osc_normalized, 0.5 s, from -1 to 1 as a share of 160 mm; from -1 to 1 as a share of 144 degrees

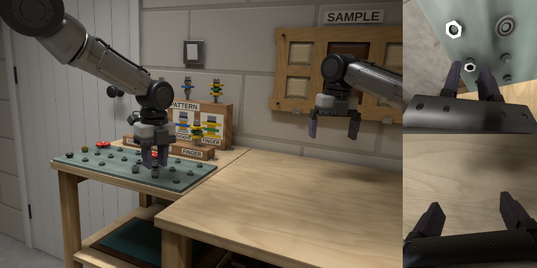R 250 -99 129, 0 0 -100, 0 -100 0, 94. L 161 366 53, 0 0 -100, 61 -79 0, 31. Base. Camera -631 189 325, 97 7 -24, 8 -100 3

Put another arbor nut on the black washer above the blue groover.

[0.000, 0.000, 0.000, 0.000, 0.000, 0.000, -1.00, 0.000, -0.004, -0.142, 0.000, 0.000, 0.000, 0.48, 0.000, 0.000, 0.000]
